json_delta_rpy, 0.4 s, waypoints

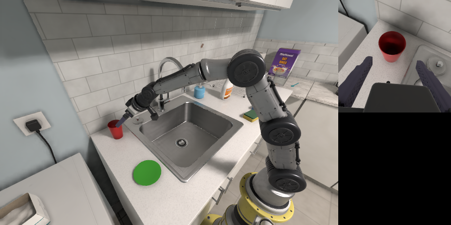R 577 255 299, 62 27 -74, 40 -92 0, 80. Camera 65 440 685, 61 -56 -57, -67 -74 0

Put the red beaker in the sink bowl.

{"arm": {"position": {"x": 46.1, "y": 27.5, "z": -52.7}, "rotation": {"roll": 0.0, "pitch": 0.2, "yaw": 0.9}}}
